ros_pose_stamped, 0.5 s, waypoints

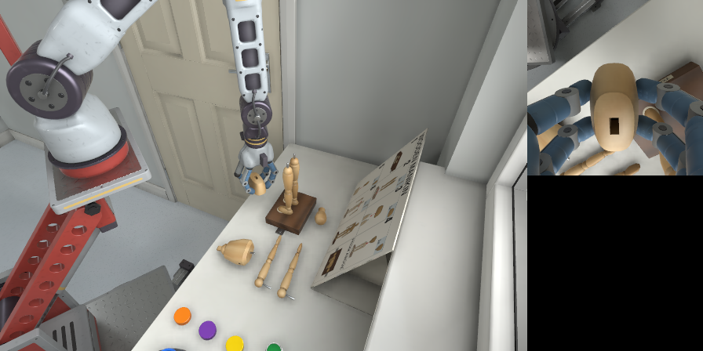R 543 -124 117, -6 3 -100, 100 -2 -6, 32, tips 18 -24 146, 18 23 146, -18 23 146, -18 -24 146. Base. Camera 255 -751 774, 33 66 -67, 86 -50 -7
pose: {position: {x: 0.5433, y: -0.1244, z: 0.1168}, orientation: {x: -0.716, y: -0.698, z: 0.012, w: 0.031}}
gripper: {position: 0.0316}
thumb: {thumb_x: 0.0185, thumb_y: -0.0242, thumb_z: 0.1462}
index: {index_x: 0.0184, index_y: 0.0234, index_z: 0.1463}
middle: {middle_x: -0.0184, middle_y: 0.0228, middle_z: 0.1461}
ring: {ring_x: -0.0184, ring_y: -0.0236, ring_z: 0.1460}
base: {forward: 0.0000, left: 0.0000, turn_left: 0.000}

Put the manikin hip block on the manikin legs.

pose: {position: {x: 0.5651, y: -0.1490, z: 0.2229}, orientation: {x: -0.920, y: -0.392, z: 0.006, w: 0.015}}
gripper: {position: 0.0167}
thumb: {thumb_x: 0.0184, thumb_y: -0.0104, thumb_z: 0.1415}
index: {index_x: 0.0184, index_y: 0.0023, index_z: 0.1385}
middle: {middle_x: -0.0184, middle_y: 0.0028, middle_z: 0.1391}
ring: {ring_x: -0.0184, ring_y: -0.0032, ring_z: 0.1384}
base: {forward: -0.0001, left: -0.0001, turn_left: 0.000}
